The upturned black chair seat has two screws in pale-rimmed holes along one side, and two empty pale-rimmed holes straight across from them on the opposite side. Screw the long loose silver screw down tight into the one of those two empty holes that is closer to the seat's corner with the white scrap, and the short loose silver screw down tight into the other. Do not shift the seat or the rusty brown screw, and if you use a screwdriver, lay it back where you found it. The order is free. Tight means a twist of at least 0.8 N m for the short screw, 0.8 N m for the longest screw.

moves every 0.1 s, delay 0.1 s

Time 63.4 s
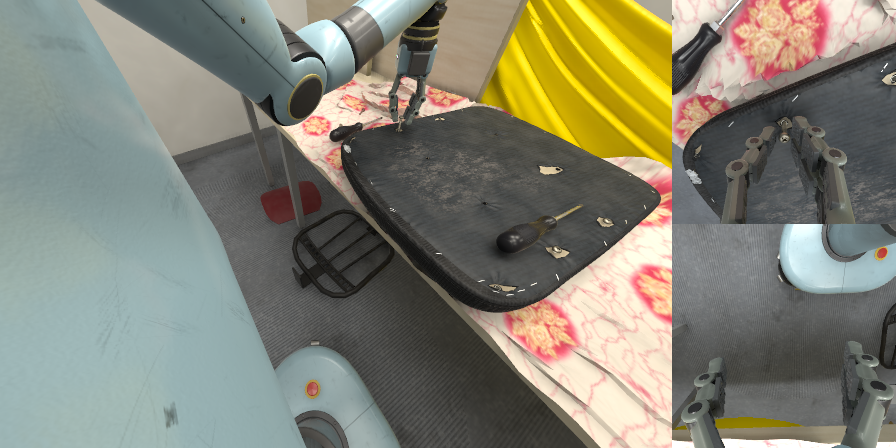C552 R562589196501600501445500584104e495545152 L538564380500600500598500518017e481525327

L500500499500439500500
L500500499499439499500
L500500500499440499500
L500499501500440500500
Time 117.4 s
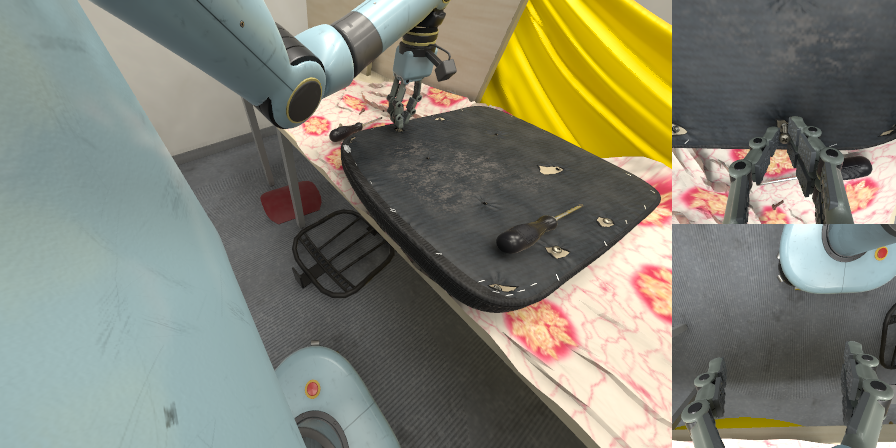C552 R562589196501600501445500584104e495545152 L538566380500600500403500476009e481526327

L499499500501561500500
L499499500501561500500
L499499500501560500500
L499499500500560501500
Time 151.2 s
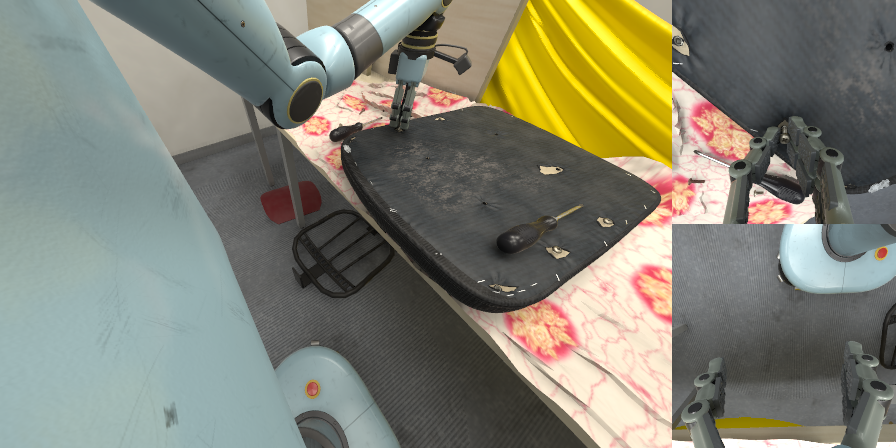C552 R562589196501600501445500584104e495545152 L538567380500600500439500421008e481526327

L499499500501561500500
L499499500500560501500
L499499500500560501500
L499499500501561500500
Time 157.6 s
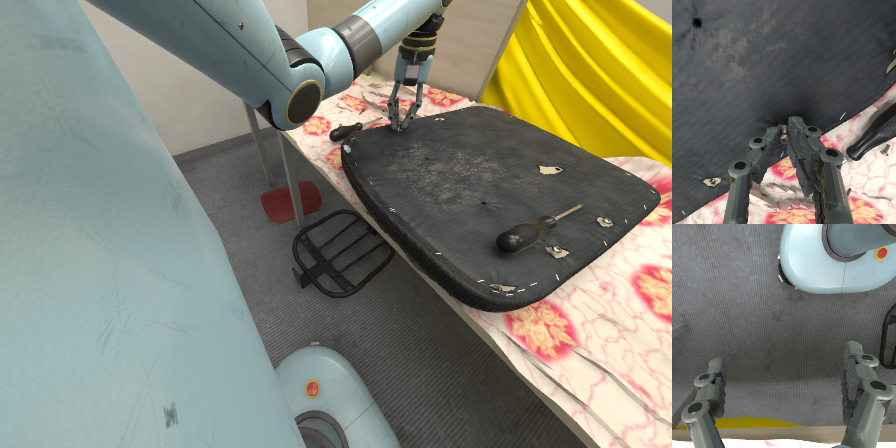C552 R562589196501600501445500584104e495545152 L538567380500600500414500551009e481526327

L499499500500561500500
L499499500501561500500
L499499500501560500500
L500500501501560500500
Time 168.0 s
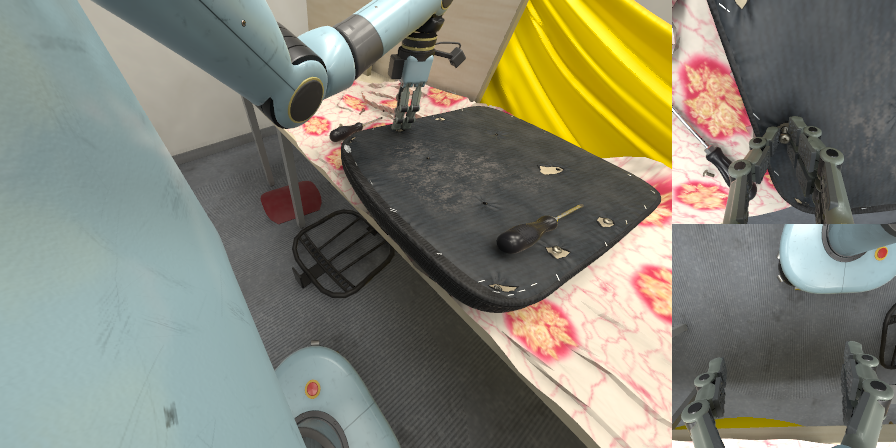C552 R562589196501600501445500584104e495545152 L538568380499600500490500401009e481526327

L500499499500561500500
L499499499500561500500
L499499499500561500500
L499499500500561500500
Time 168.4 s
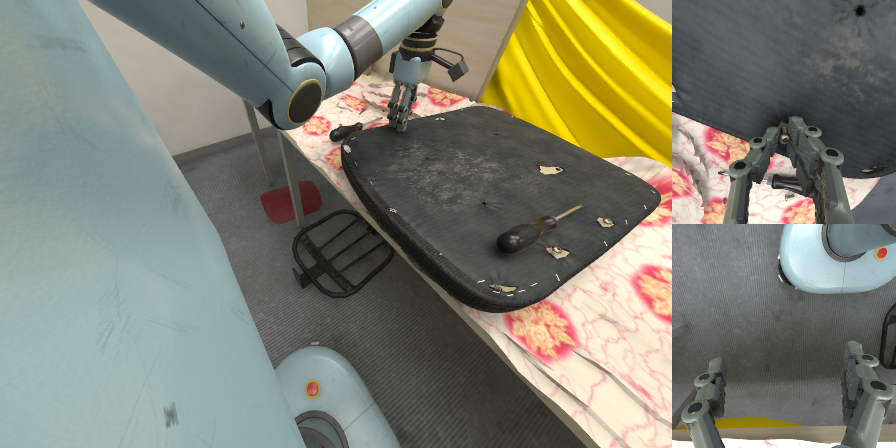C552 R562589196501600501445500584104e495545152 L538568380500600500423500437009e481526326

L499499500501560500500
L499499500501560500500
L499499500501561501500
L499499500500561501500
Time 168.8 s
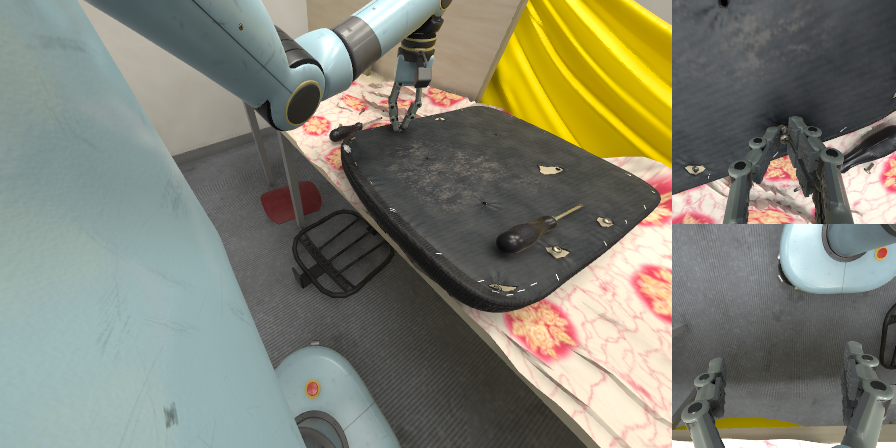C552 R562589196501600501445500584104e495545152 L538568380500600501405500531009e481526326

L499499500500560501500
L499499500501560500500
L499499500501561500500
L499499500501561500500
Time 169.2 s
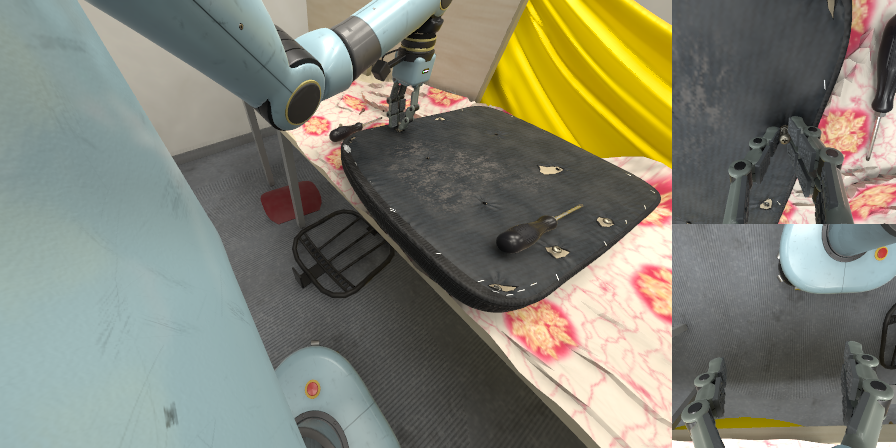C552 R562589196501600501445500584104e495545152 L538568380501600500464500593009e481526326

L500499501500561500500
L500499501500560500500
L500499500501560500500
L500499500501561500500
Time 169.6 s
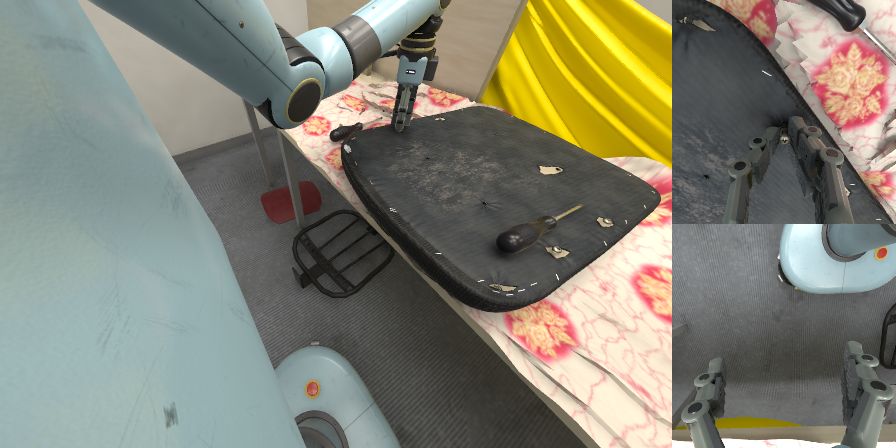C552 R562589196501600501445500584104e495545152 L538568380501600499550500587009e481526327

L500499500501561500500
L500499500501561500500
L500499500501560500500
L500499500501560500500
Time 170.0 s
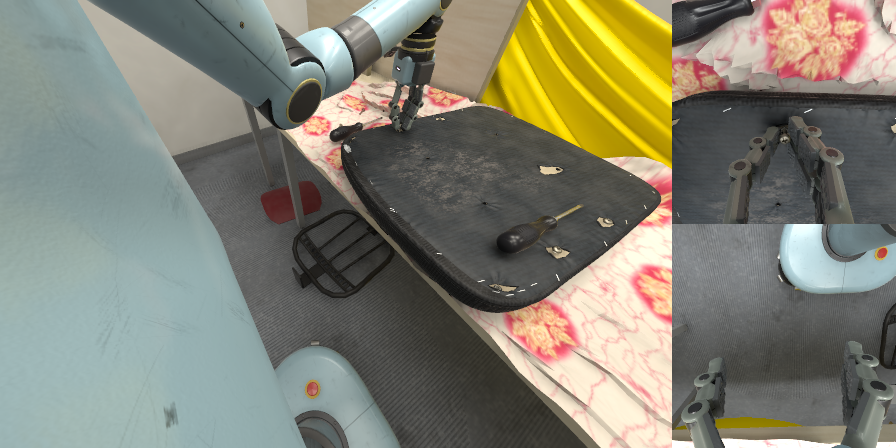C552 R562589196501600501445500584104e495545152 L538568380500600500599500515009e481526327

L500499500500561500500
L500499500500557500497
L500498500500536500500
hold
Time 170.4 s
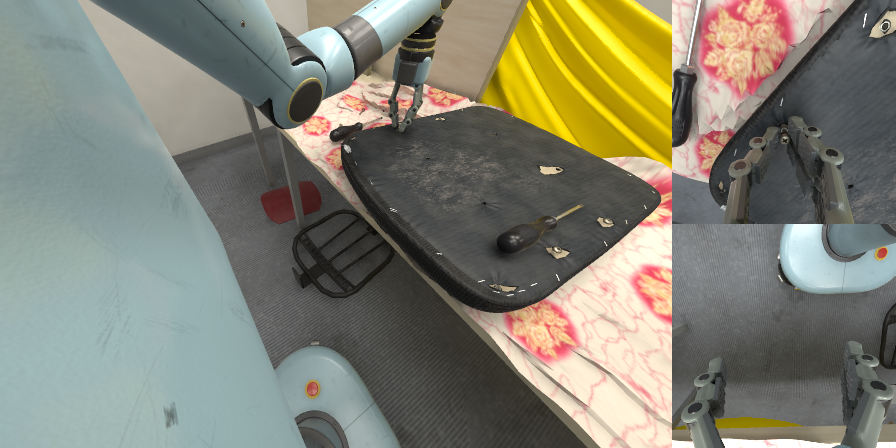C552 R562589196501600501445500584104e495545152 L538568380500600499583500444008e481526327

L500499499500502500500
hold
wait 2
L500498499500475500509
L500498499500451500500
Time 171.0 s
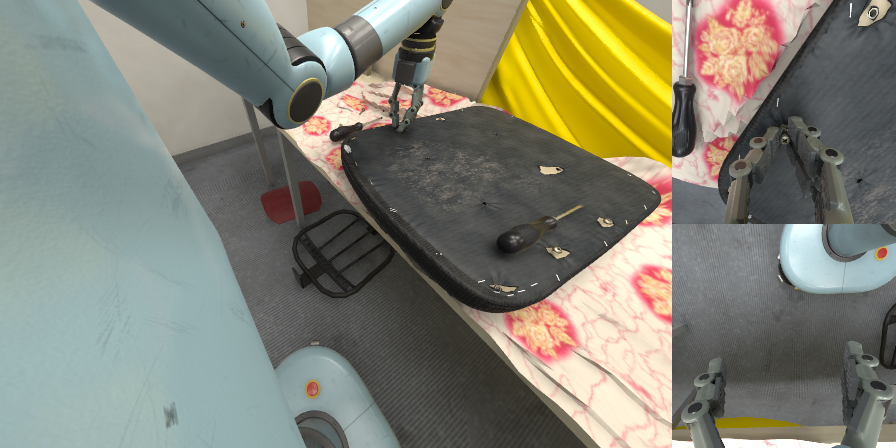C552 R562589196501600501445500584104e495545152 L538568380500600499584500445008e481526327

L500499500500441500500
L500500500500440500500
L500500500500439500500
L500500500500439499500
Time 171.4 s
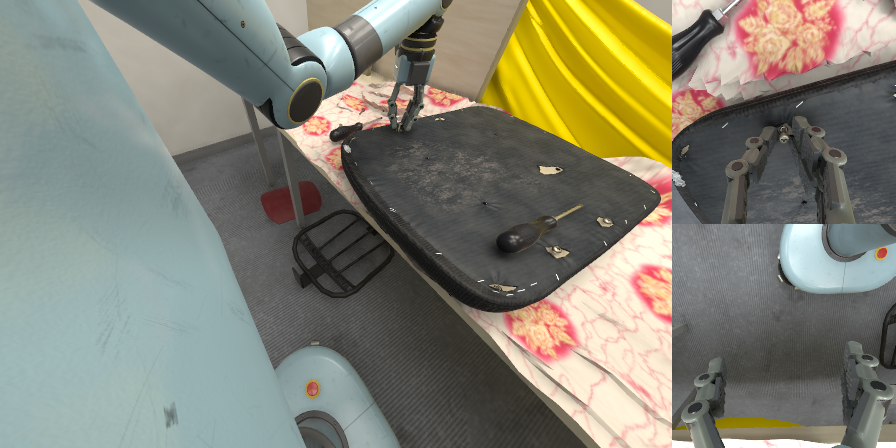C552 R562589196501600501445500584104e495545152 L538568380500600500596500528017e481526327

L499500500500439499500
L499499500499439500500
L500499500499440500500
L500500500499440500500
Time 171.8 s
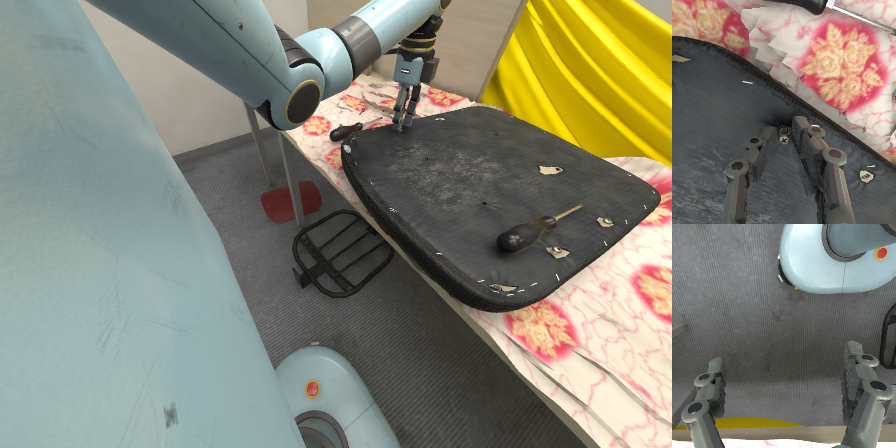C552 R562589196501600501445500584104e495545152 L538568380500600500538500593017e481526327

L500500499500439500500
L500500500500439500500
L500499500500440500500
L500499500499440500500
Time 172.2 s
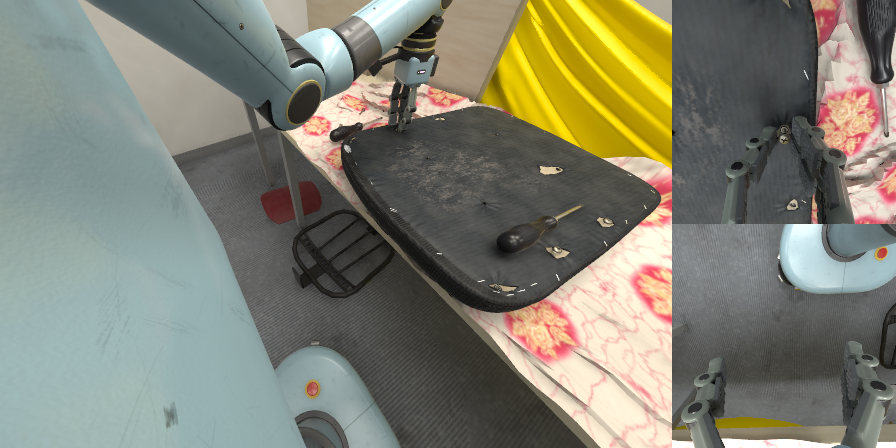C552 R562589196501600501445500584104e495545152 L538568380500600500452500588017e481526326

L500499500500439499500
L500500500500439499500
L499500500500440500500
L499500500499440500500
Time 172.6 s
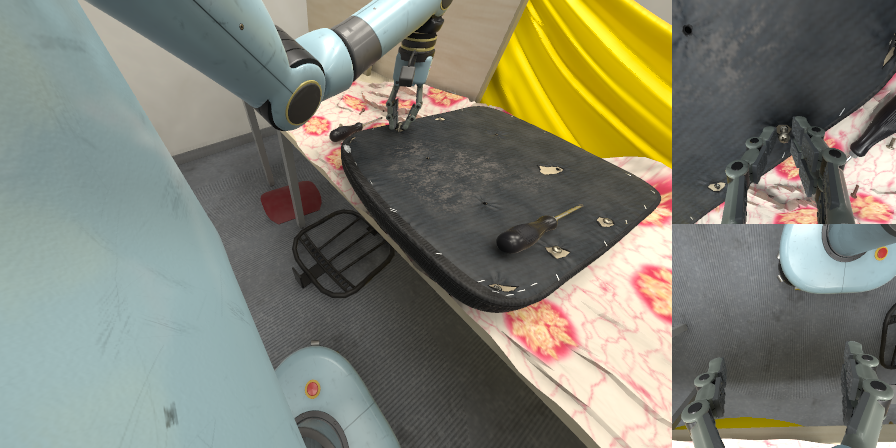C552 R562589196501600501445500584104e495545152 L538568380500600501402500517017e481526326

L500499499499439500500
L500499500500439500500
L500500500500440500500
L500500500500440499500
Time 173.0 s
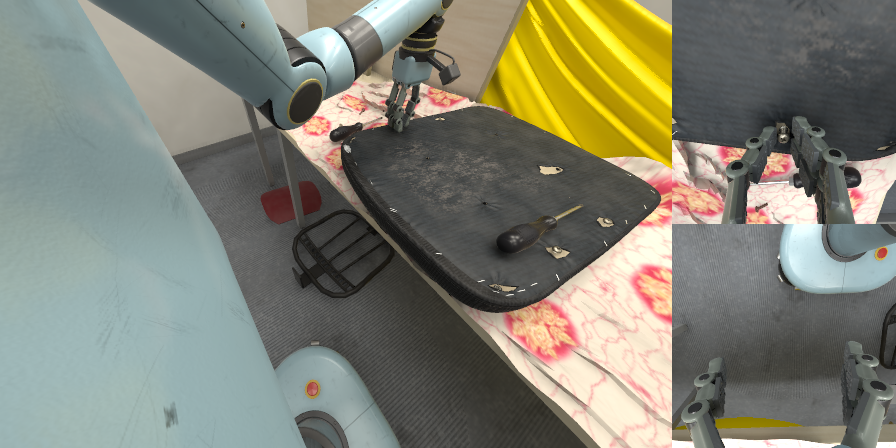C552 R562589196501600501445500584104e495545152 L538568380499600500425500434017e481526326

L500499500500439499500
L500499500500439500500
L500500500500440500500
L500500499500448500492
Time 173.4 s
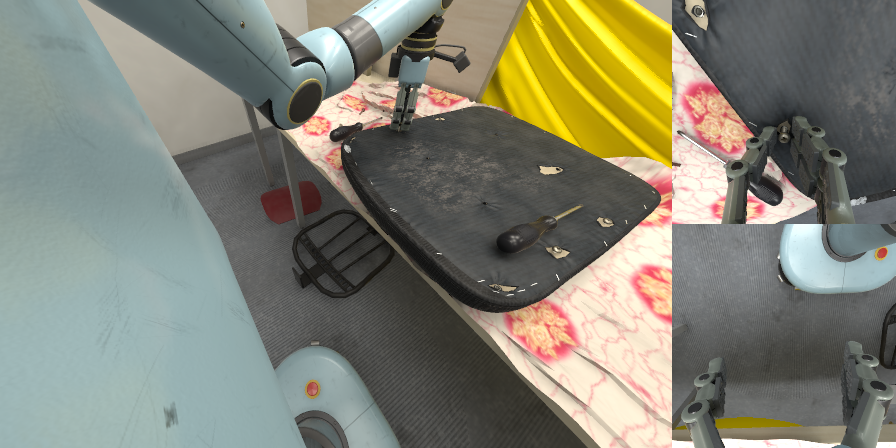C552 R562589196501600501445500584104e495545152 L538568380499600500504500400017e481526327

L499500499500489500500
L500499500500533500500
L500499500500556500500
L500499499500561500497
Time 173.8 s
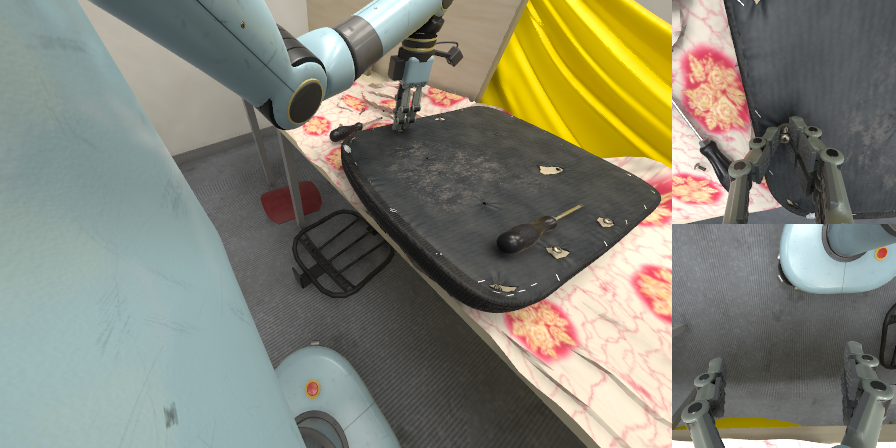C552 R562589196501600501445500584104e495545152 L538568380499600500512500401009e481526326

L500499499500561500500
L499499499500561500500
L499499499500561500500
L499499500501561500500
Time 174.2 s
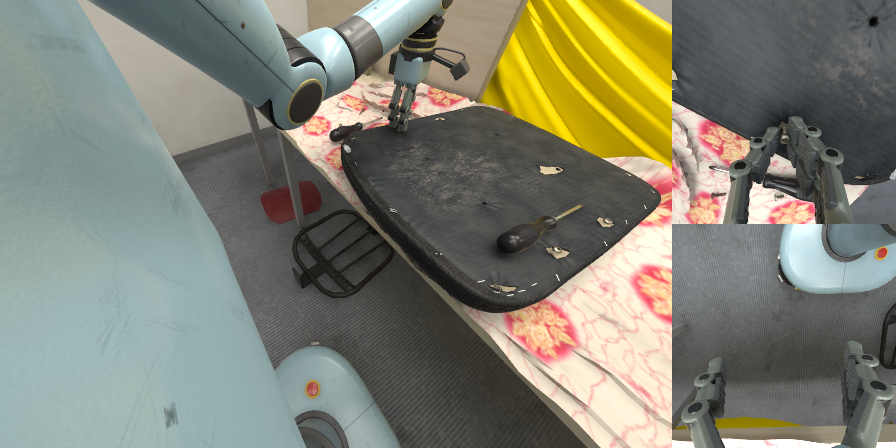C552 R562589196501600501445500584104e495545152 L538568380500600500423500437008e481526326

L499499500501560500500
L499499500500560501500
L499499500500561501500
L499499500501561500500
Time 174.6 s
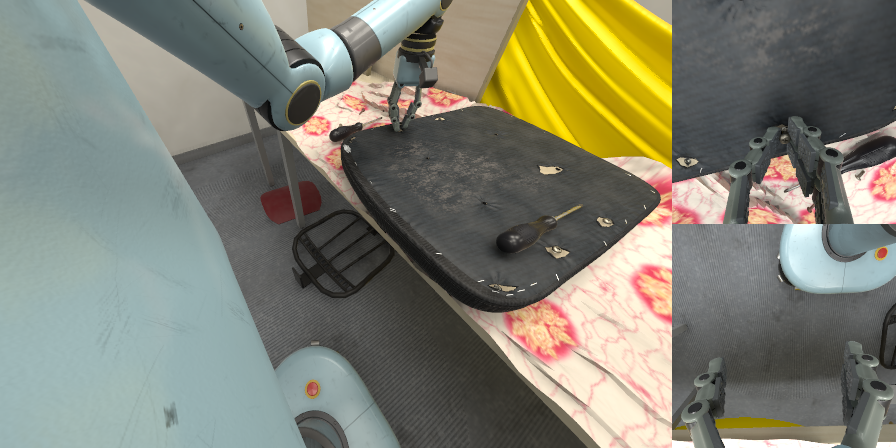C552 R562589196501600501445500584104e495545152 L538568380500600500402500520008e481526326

L499499500501560500500
L499499500501560501500
L499499500501561501500
L499499500500561500500
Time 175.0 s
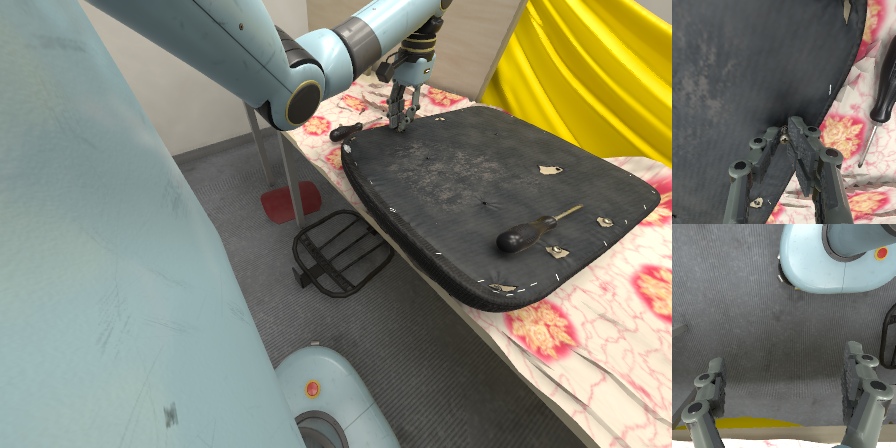C552 R562589196501600501445500584104e495545152 L538568380500600500454500589008e481526326

L499499501500561500500
L500499501501560500500
L500499500501560500500
L500499500501561500500
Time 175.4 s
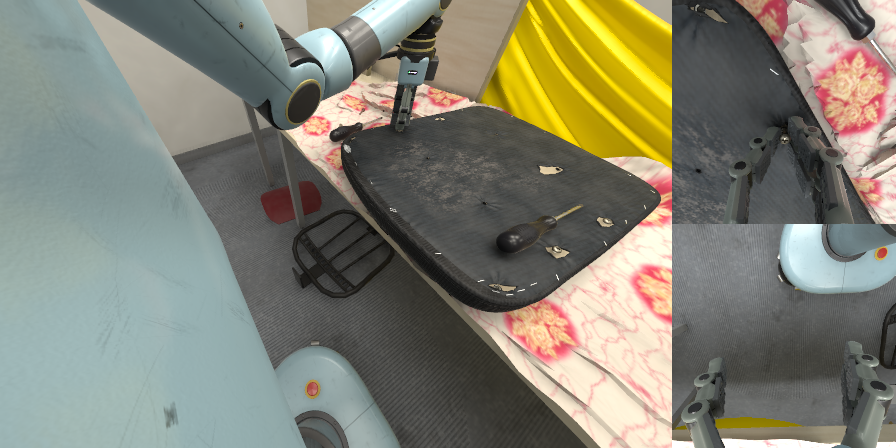C552 R562589196501600501445500584104e495545152 L538568380501600500540500592008e481526327

L500499500501561500500
L500499500501560500500
L500499500500560500500
L500499500500561500500
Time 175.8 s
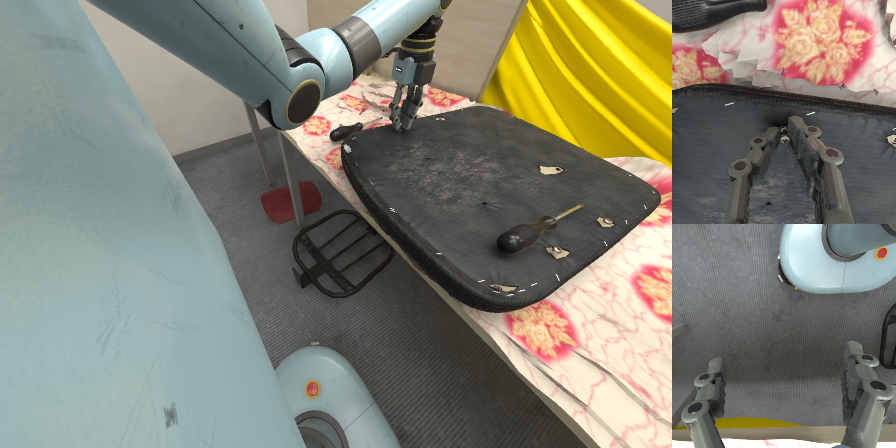C552 R562589196501600501445500584104e495545152 L538568380500600500596500526008e481526327

L500499500501561500500
L500499500501557500500
L500499500500536500500
L500499499500513500500
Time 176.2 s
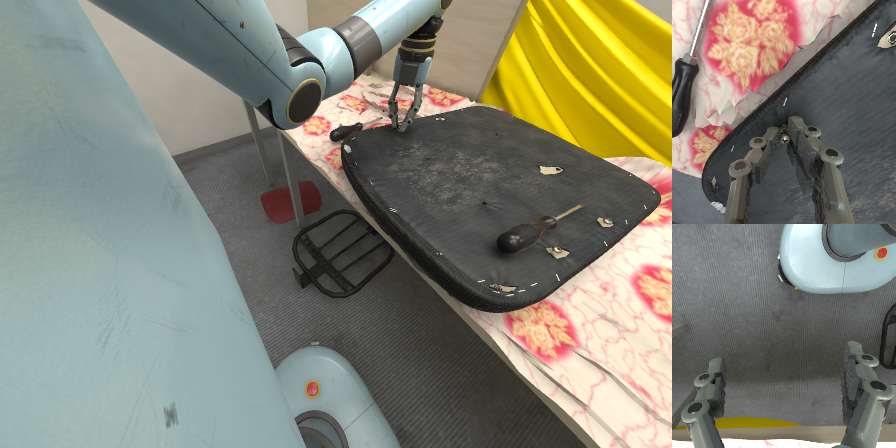C552 R562589196501600501445500584104e495545152 L538568380500600500584500446008e481526327

hold
L500499499500500500500
hold
L500499499500496500509
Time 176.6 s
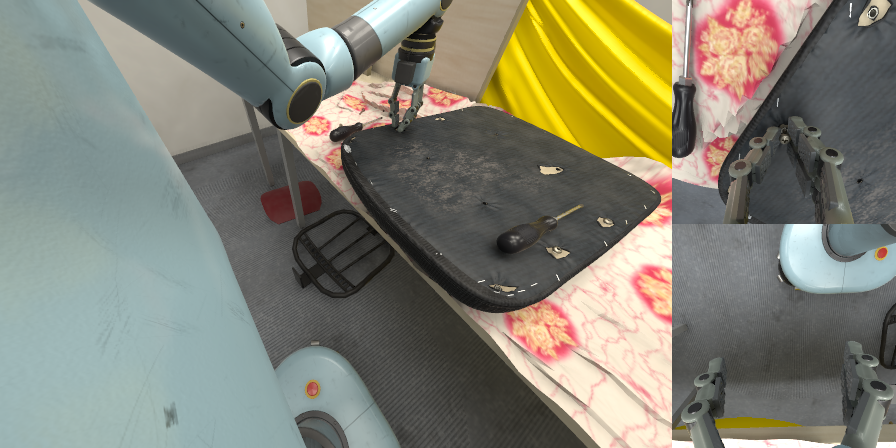C552 R562589196501600501445500584104e495545152 L538568380500600500582500442008e481526327

L500499499500475500500
L500499500500453500500
L500500500500442500500
L500500500500440500500
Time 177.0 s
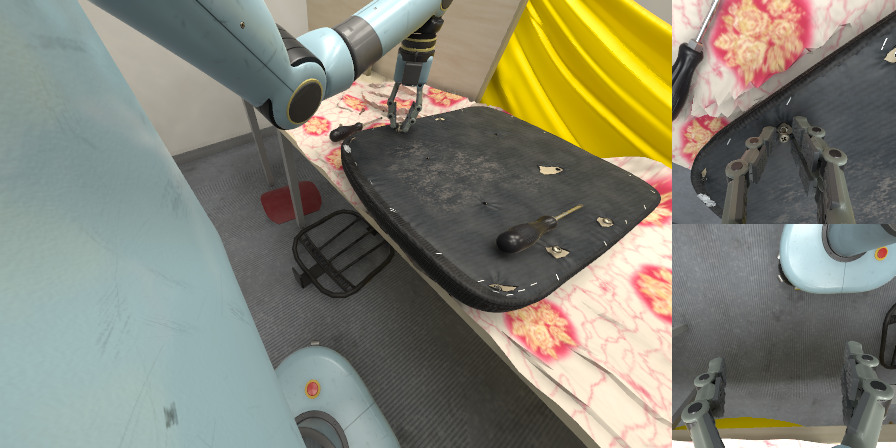C552 R562589196501600501445500584104e495545152 L538568380500600500599500484017e481526327

L500500500499439500500
L500499500499439499500
L499499500500439500500
L499500500500440500500
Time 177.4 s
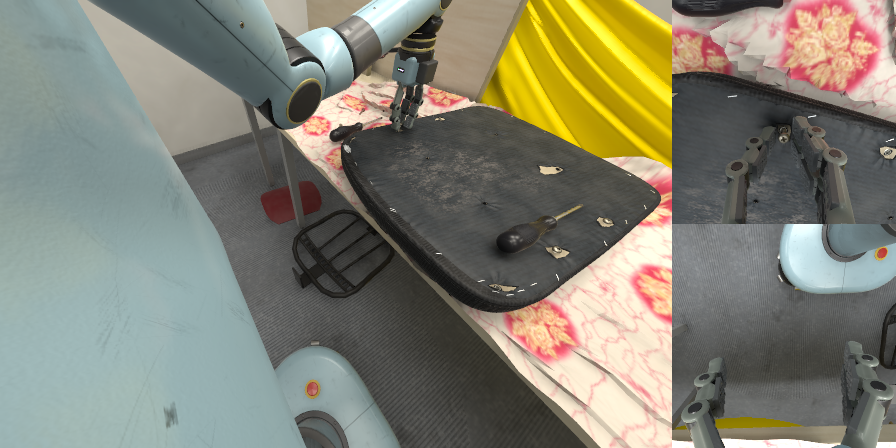C552 R562589196501600501445500584104e495545152 L538568380501600500574500567017e481526327

L500500500500440500500
L500500500499439500500
L500499499499439500500
L500499500500440500500
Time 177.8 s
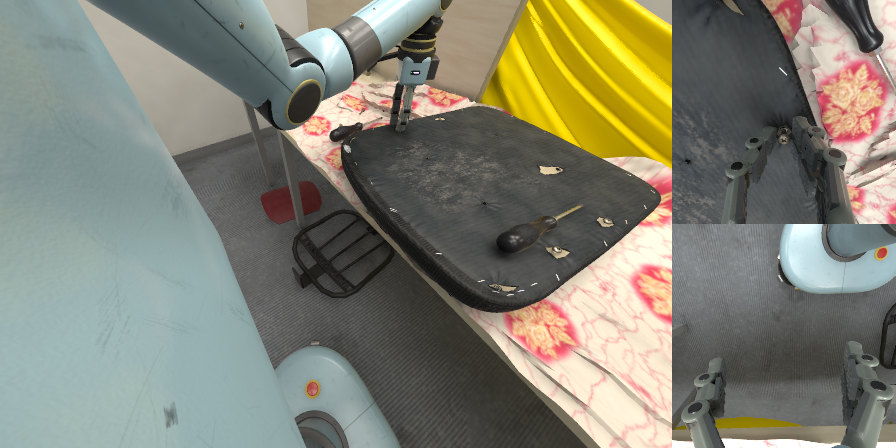C552 R562589196501600501445500584104e495545152 L538568380500600500483500599017e481526327

L500499500500440500500
L500500500500439499500
L500500500500439499500
L499500500499440500500
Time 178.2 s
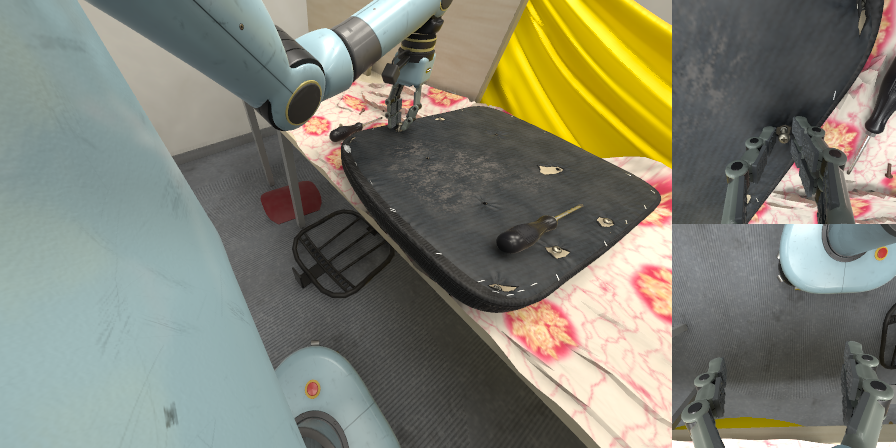C552 R562589196501600501445500584104e495545152 L538568380500600501419500558017e481526326

L500500500499440500500
L500499500500439500500
L500499499500439500500
L500499499500440499500
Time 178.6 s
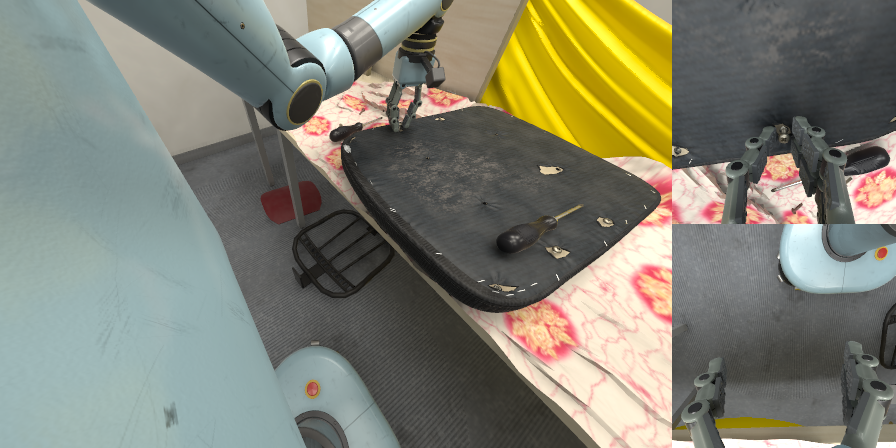C552 R562589196501600501445500584104e495545152 L538568380499600501407500463017e481526326

L500500500500440499500
L499500500499439500500
L500500500499439500500
L500499500500440500500
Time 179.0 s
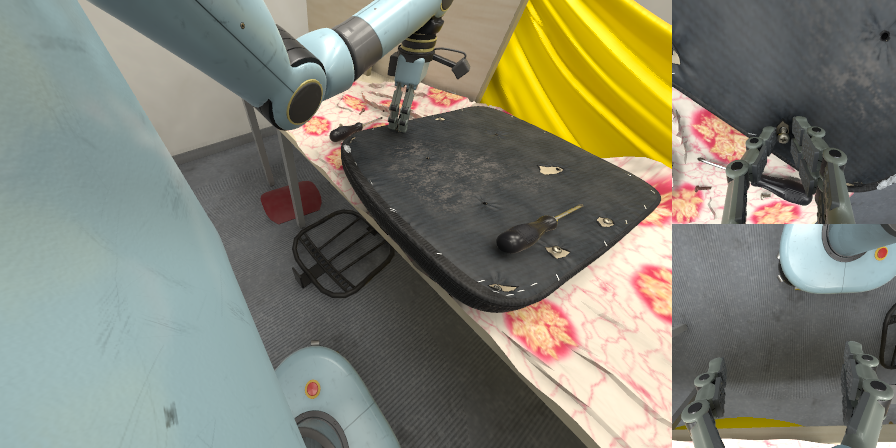C552 R562589196501600501445500584104e495545152 L538568380499600500471500404017e481526326

L500499500500440500500
L500499500500448500491
L500500500500489500500
L500500500500533500500
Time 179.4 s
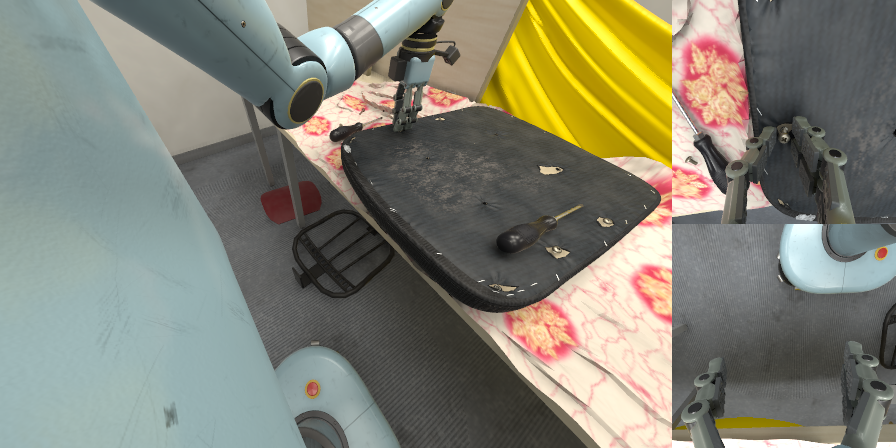C552 R562589196501600501445500584104e495545152 L538568380499600500530500404011e481526327

L500500499500556500500
L500500499500561500500
L499500499500561500500
L499500499500560500500
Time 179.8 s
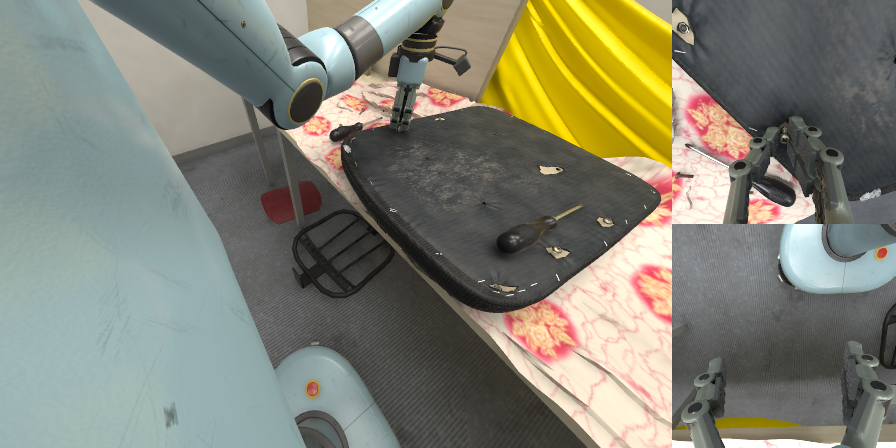C552 R562589196501600501445500584104e495545152 L538568380500600500448500415009e481526326

L499500500501560500500
L499499500501561500500
L499499500500561500500
L499500500500561501500
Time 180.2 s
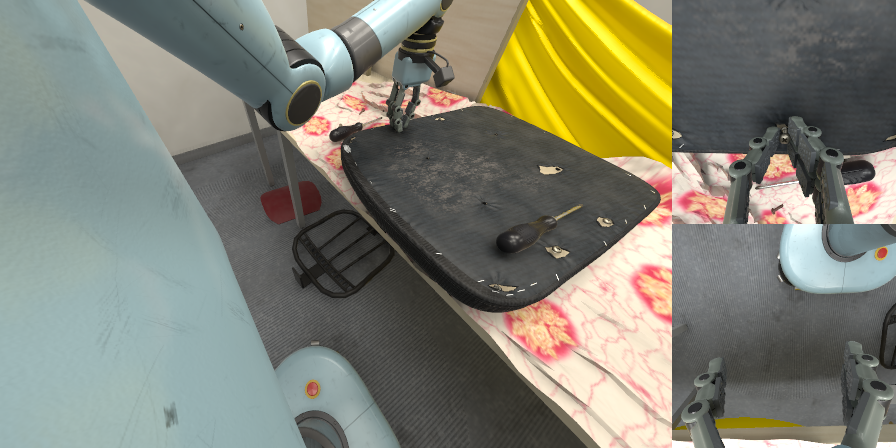C552 R562589196501600501445500584104e495545152 L538568380500600501403500476009e481526326

L499499500501560501500
L499499500501560500500
L499500500500561500500
L499500500500561501500
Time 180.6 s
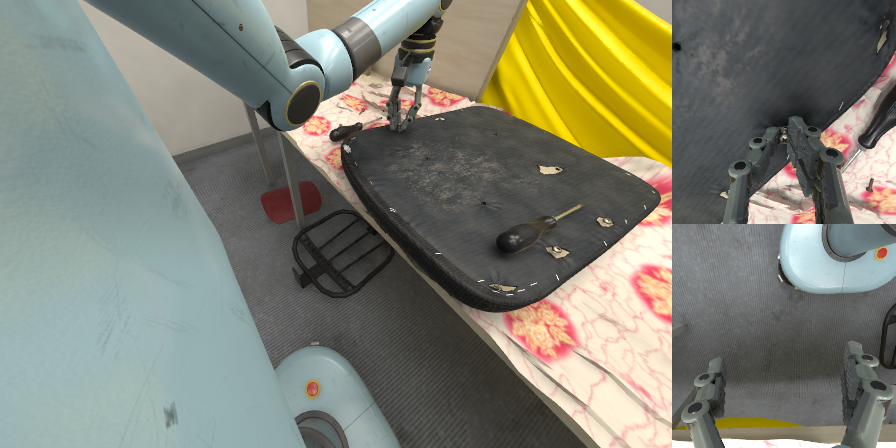C552 R562589196501600501445500584104e495545152 L538568380501600500420500560009e481526326

L499499500501560501500
L500499500501560500500
L500499501500561500500
L500499500500561500500
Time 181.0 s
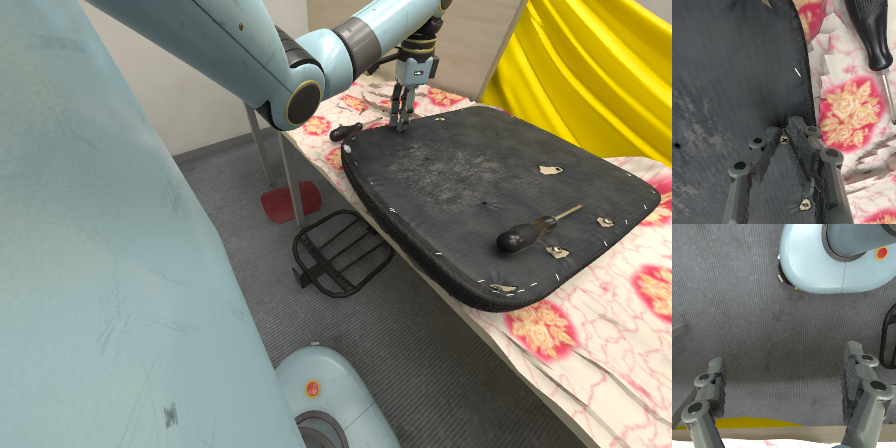C552 R562589196501600501445500584104e495545152 L538568380500600500497500600009e481526326

L500499500501561500500
L500499500501561500500
L500499500501560500500
L500499500500560500500
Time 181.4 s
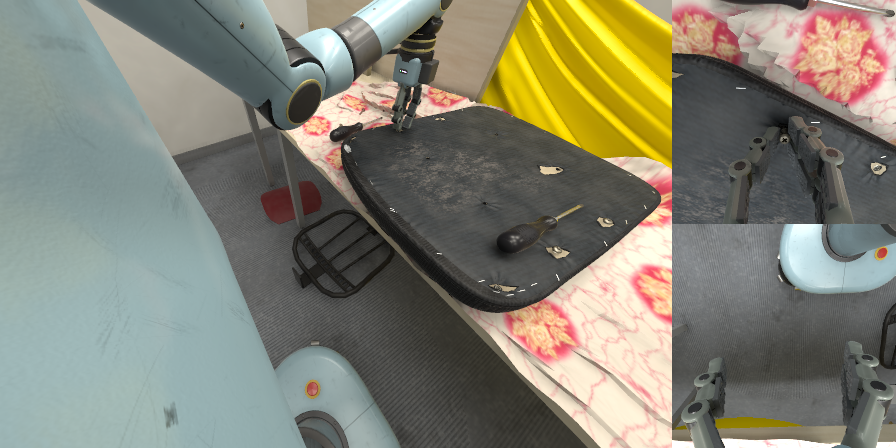C552 R562589196501600501446500584104e495545152 L538568380500600500583500556009e481526327

L500499500500561500500
L500499500501561500500
L500499500501560500500
L500500500500556500500
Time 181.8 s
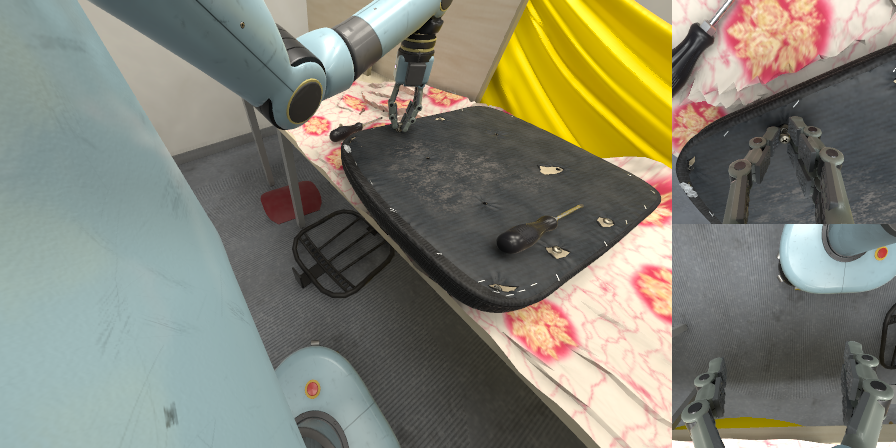C552 R562589196501600501445500584104e495545152 L538568380500600500598500482009e481526327

L500499500500536500500
L500499499500514500500
hold
hold
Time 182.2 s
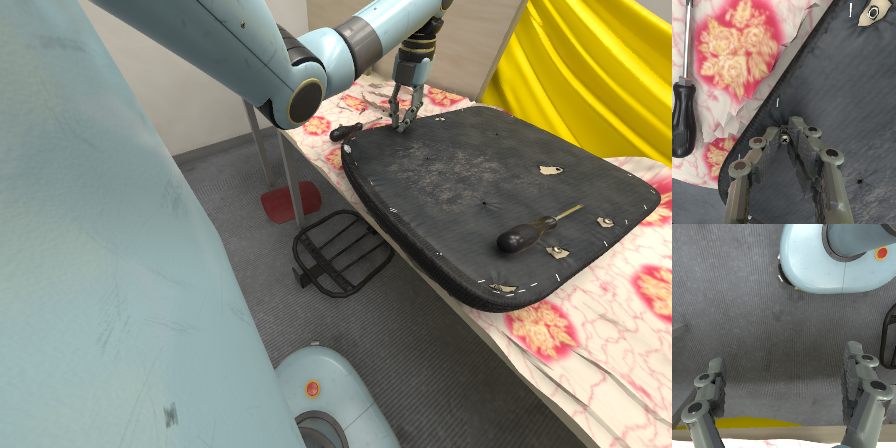C552 R562589196501600501445500584104e495545152 L538568380499600500582500442009e481526326

L500499499500475500508
L500499499500450500500
L500499500500440499500
L500500500500440499500
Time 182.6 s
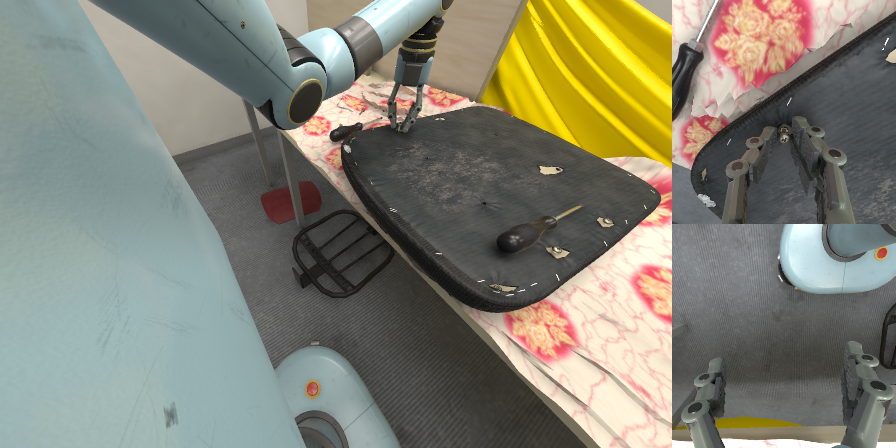C552 R562589196501600501445500584104e495545152 L538568380500600500600500496017e481526327

L499500500499440500500
L500500500499439500500
L500499500500439500500
L500499500500440500500
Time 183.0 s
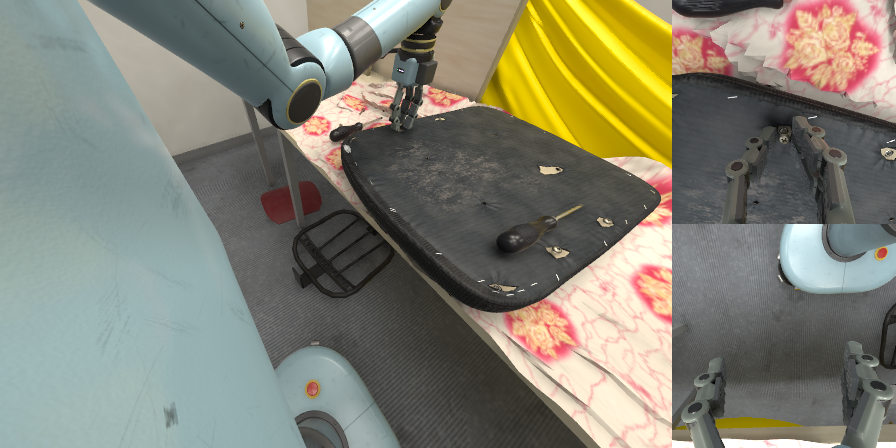C552 R562589196501600501445500584104e495545152 L538568380500600500566500575017e481526327

L500500500499440500500
L500500500499439499500
L500500500500439500500
L499499499500439500500
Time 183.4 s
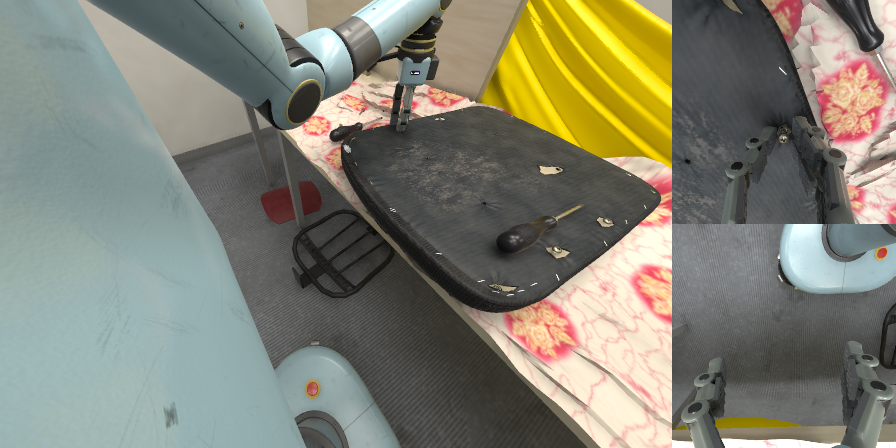C552 R562589196501600501445500584104e495545152 L538568380500600500483500599017e481526326

L500499499500440500500
L500500500499440500500
L500500500499439500500
L500499500500439500500
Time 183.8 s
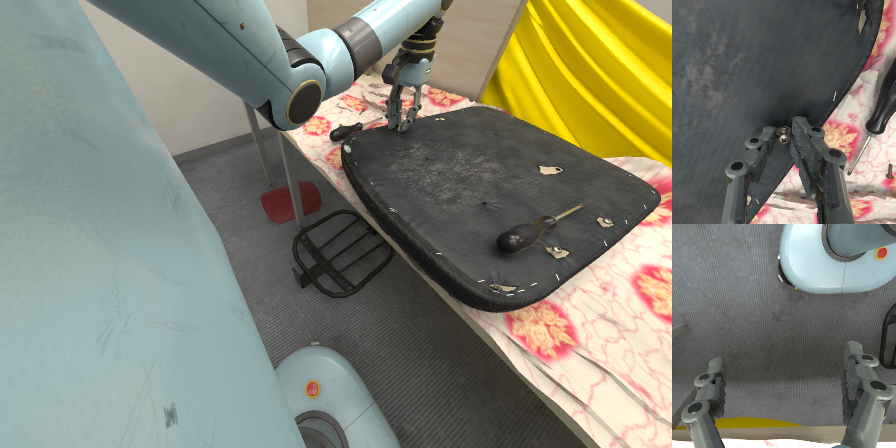C552 R562589196501600501445500584104e495545152 L538568380500600500413500549017e481526326

L500499500500440499500
L500500500500440499500
L499500500500439500500
L500500500499439500500
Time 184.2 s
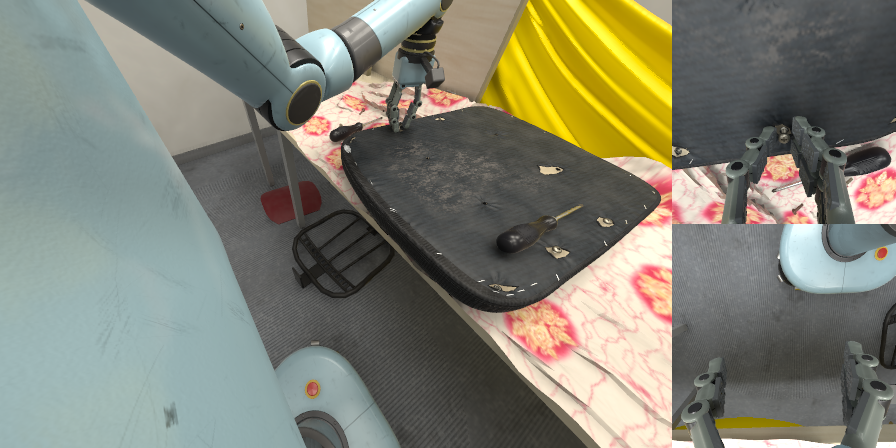C552 R562589196501600501445500584104e495545152 L538568380500600501407500463017e481526326

L500499500499440500500
L500499500500440500500
L499500500500439500500
L500500499500439500500
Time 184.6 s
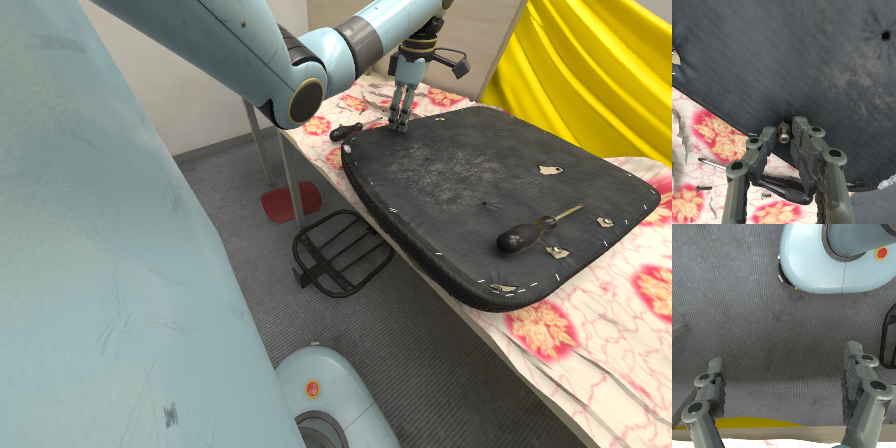C552 R562589196501600501445500584104e495545152 L538568380499600500471500404017e481526326

L500500500500440500500
L500499500500448500491
L500499500500489500500
L500499500500533500500
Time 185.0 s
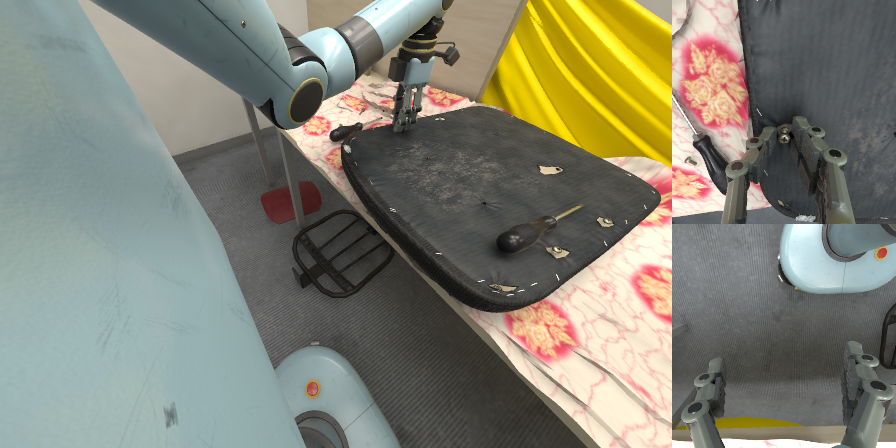C552 R562589196501600501445500584104e495545152 L538568380499600500535500406015e482526327

L500500499500556500500
L500500499500561500500
L500500499500561500500
L499499499500561500500
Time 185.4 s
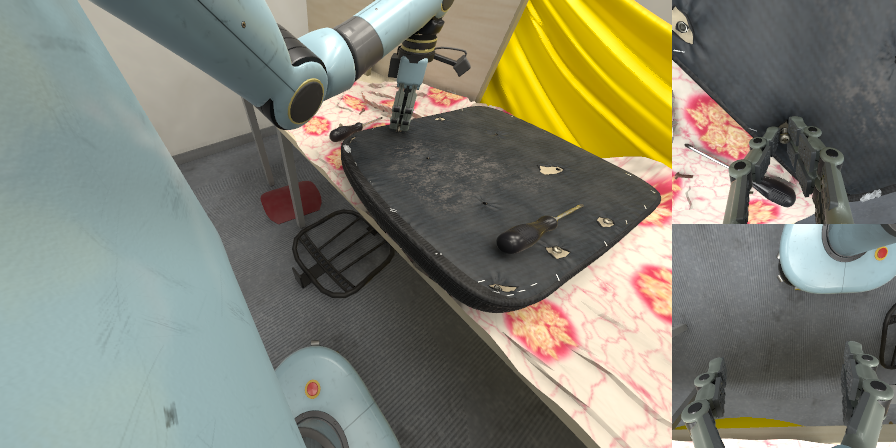C552 R562589196501600501445500584104e495545152 L538568380499600500458500409009e481526326

L499499499500561500500
L499499500500560500500
L499499500500560500500
L499499500501561500500
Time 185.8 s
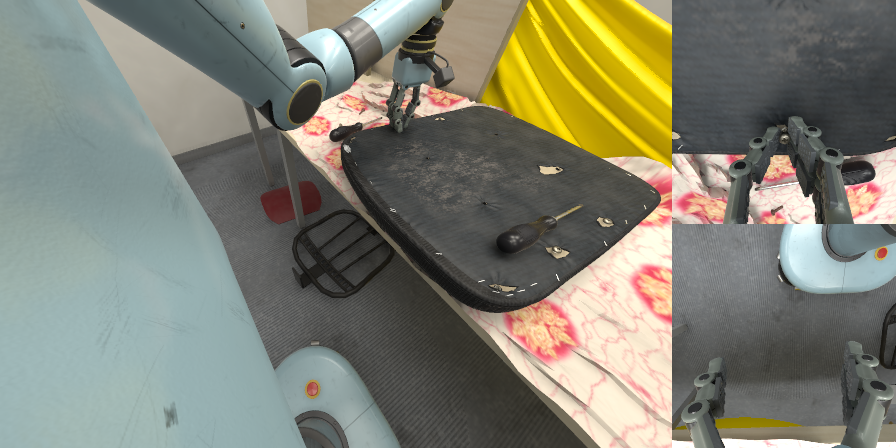C552 R562589196501600501445500584104e495545152 L538568380500600500401500487009e481526326

L499499500501561500500
L499499500501560500500
L499499500500560501500
L499499500500561501500
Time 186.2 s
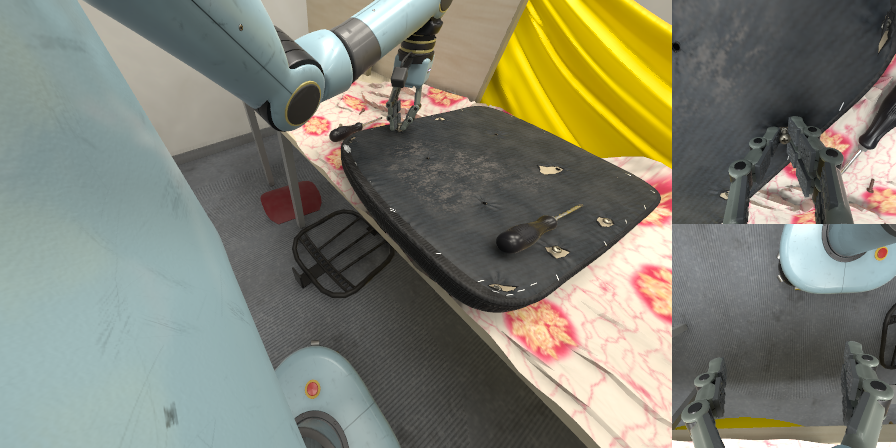C552 R562589196501600501445500584104e495545152 L538568380500600500427500569009e481526326

L499499500501561500500
L499499500501561500500
L499499500501560500500
L500499500500560500500
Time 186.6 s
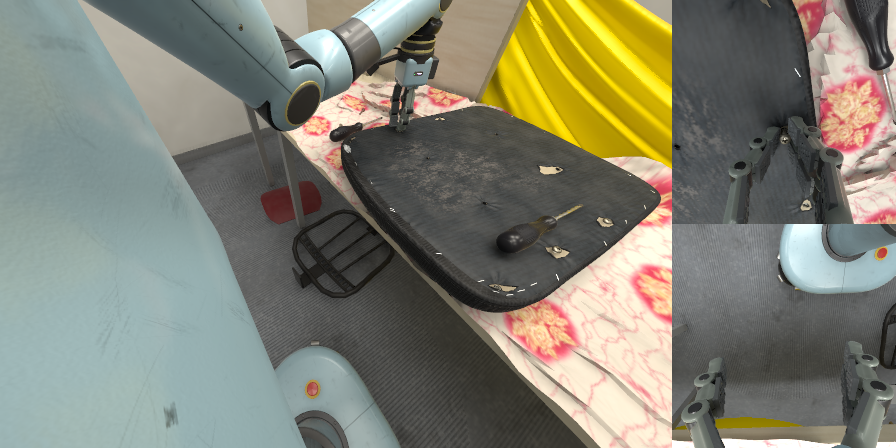C552 R562589196501600501445500584104e495545152 L538568380501600500508500600009e480526326

L500499500500561500500
L500499500501561500500
L500499500501560500500
L500499500501560500500
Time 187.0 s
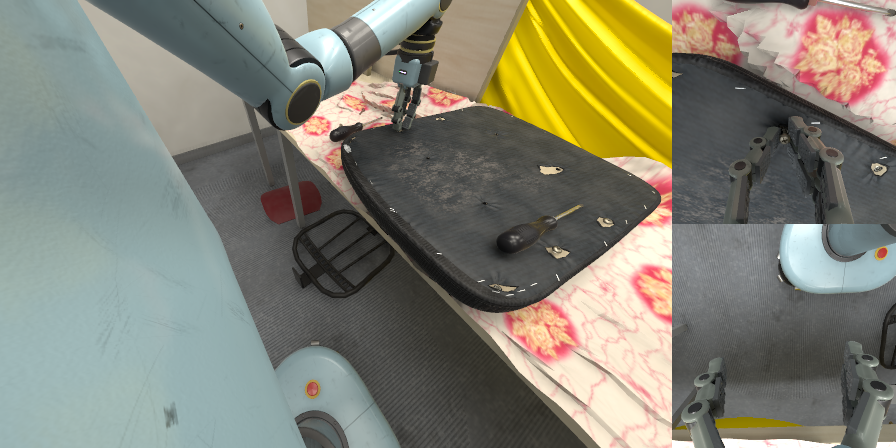C552 R562589196501600501445500584104e495545152 L538569380500600499583500556008e481526327

L500499500501561500500
L500499500501561500500
L500499500500561500500
L500499500500557500500
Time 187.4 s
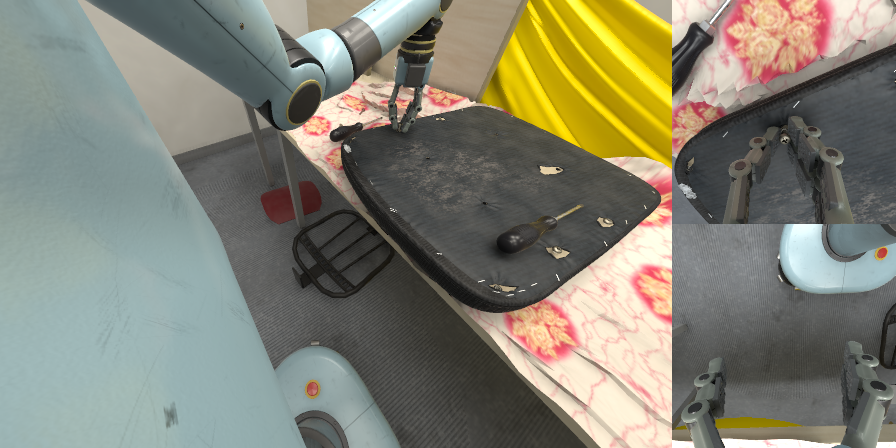C552 R562589196501600501446500584104e495545152 L538569380500600499596500471008e481526326

L500499500500536500500
hold
L500499499500502500500
hold
